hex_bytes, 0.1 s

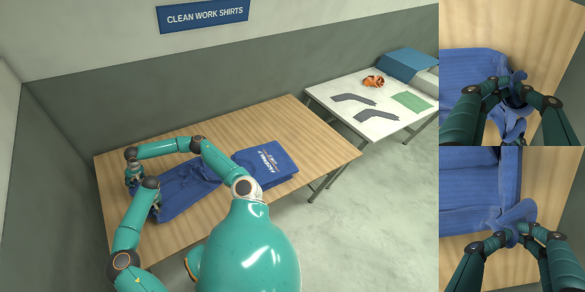R -401 979 557, -18 98 -6, -80 -18 -57, 1, tips 0 -6 144, 12 15 144, -12 9 147. L -287 968 407, -19 98 -4, -81 -18 -56, 1, tips 0 10 144, 12 -10 145, -12 -7 146. Base. Camera 1099, 3 76 65, 100 -4 0

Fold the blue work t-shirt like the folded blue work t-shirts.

800800800800800800FFF800800800800800800800800800800800800800800800FFF80080080080080080080080080075B75B800
